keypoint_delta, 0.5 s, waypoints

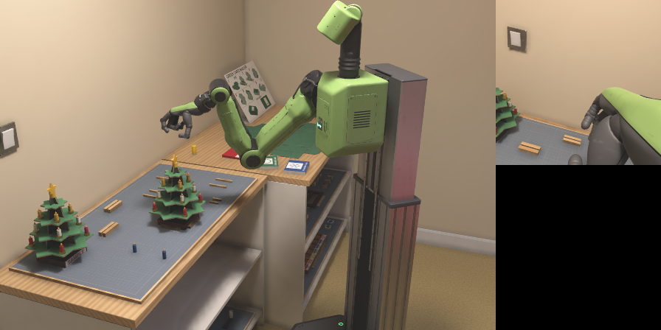R -261 616 1757, -33 90 -27, -87 -18 46, 24, tips 16 20 106, 16 74 107, 7 43 74, -10 40 66. Base. Camera 949, 0 38 92, 100 1 0

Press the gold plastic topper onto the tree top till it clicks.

done
